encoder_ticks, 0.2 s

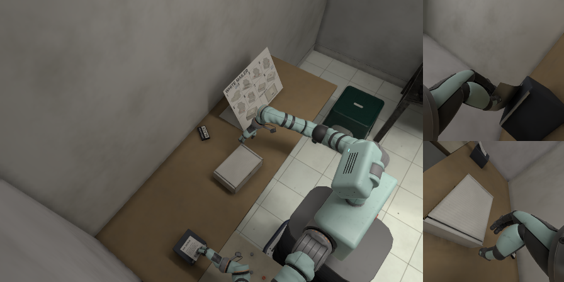R joints 51 26 -22 77 88 -94 -11, 578 -115 142, 9 -5 -99, 36 93 -1, 44, tips 13 11 104, 18 68 105, 4 68 105. L joints -1 89 -51 121 -32 -82 152, 385 467 115, 70 31 -64, -66 -5 -75, 0, tips 13 -36 103, 18 -45 104, 4 -46 104. Torso joints 287. Base. Camera 94 586 1542, 38 -35 -86, -74 -67 -6
2632,2344,1802,2923,3049,979,1919,44,13,11,104,18,68,105,4,68,105,2037,3063,1468,3419,1682,1120,3772,0,13,-36,103,18,-45,104,4,-46,104,287,0,0,2048

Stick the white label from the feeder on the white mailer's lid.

2631,2343,1802,2920,3047,982,1916,44,13,12,104,18,68,105,4,68,105,2049,3091,1470,3439,1695,1091,3795,0,13,-41,101,17,-42,103,4,-45,103,288,0,0,2048
